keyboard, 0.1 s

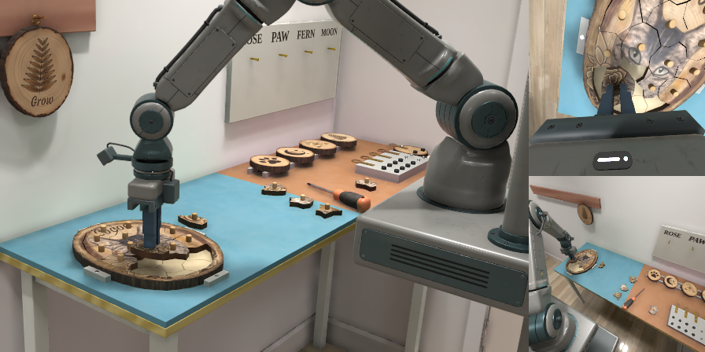R -170 488 1130, 0 100 0, 20 0 98, 9. Base. Camera 1331, 2 30 95, 100 -6 0

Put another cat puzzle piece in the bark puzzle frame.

> f4 s5 q2 x9
